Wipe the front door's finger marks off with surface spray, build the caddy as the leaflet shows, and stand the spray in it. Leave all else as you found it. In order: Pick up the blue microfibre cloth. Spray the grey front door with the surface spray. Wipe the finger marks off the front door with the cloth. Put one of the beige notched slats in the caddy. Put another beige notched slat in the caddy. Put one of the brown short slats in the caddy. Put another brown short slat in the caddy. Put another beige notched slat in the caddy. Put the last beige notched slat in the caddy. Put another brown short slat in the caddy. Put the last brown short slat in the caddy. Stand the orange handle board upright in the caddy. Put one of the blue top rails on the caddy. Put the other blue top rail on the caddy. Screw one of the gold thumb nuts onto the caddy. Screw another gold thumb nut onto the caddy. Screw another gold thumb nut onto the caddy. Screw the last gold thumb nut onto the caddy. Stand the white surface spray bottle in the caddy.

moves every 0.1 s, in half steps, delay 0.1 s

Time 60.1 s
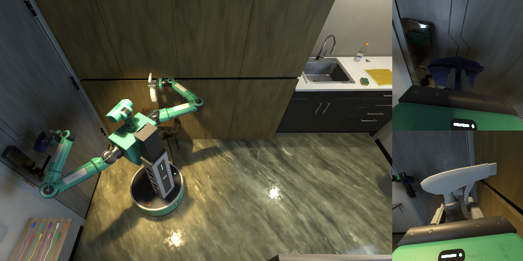C551 R380812652400500493493500600051e500824591 L218800477403525499498496600012e257809391

L526560531517478471500
L527560530517480471500
L527560530517480471500e475464550
L528558528516478472500e483456548
L528558531516478472500e483462548
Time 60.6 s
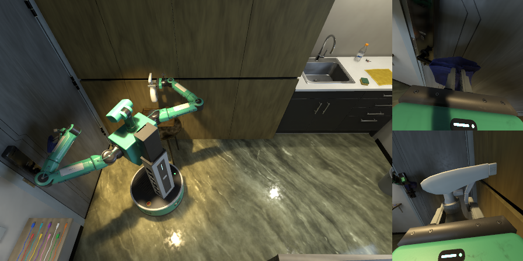C551 R380812652400500493493500600051e500824591 L225816486415550487477485596012e250800405

L528560531517478471500e486468543
L528560531517478471500e491464539
L528558531519478472500e497462537
L529556533518478473500e498460536
L529556533516480472500e499464534
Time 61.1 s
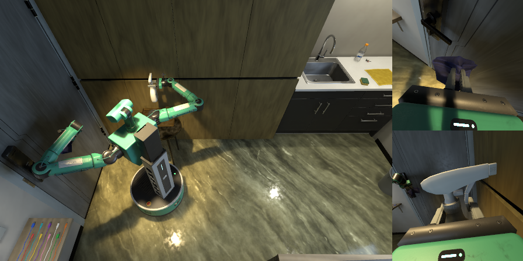C551 R380812652400500493493500600051e500824591 L232832495434572481454480587011e247790416

L529558533517480471500e495480532
L529558533517478471500e487498530
L529556533516478472500e481514528
L529556533518480473500e483520525
L531556534519478472500
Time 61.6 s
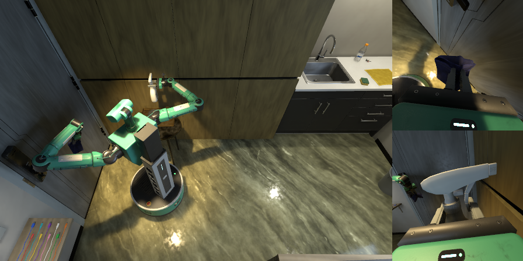C551 R380812653400500493493500600051e500824591 L240848505458589482434483573011e244790425

L531554534517478471500
L530554536517480471500
L530554536519480472500e482542515
L530552536516478472500
L528552535516478472500
